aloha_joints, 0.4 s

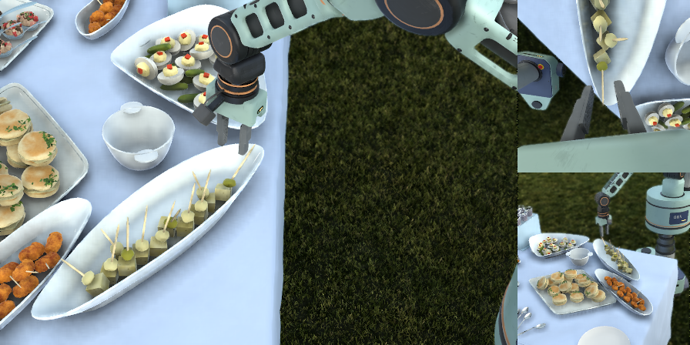R joints 54 56 -21 82 30 46 71, 296 -588 869, 7 0 -100, 38 -92 2, 29. Torso joints 172. Camera 913 254 1866, -44 -55 -71, -79 61 2
[0.937, 0.982, -0.370, 1.433, 0.521, 0.802, 1.232, 0.37, 0.172]

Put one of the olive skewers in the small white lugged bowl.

[0.922, 0.994, -0.373, 1.435, 0.522, 0.784, 1.245, 0.33, 0.171]
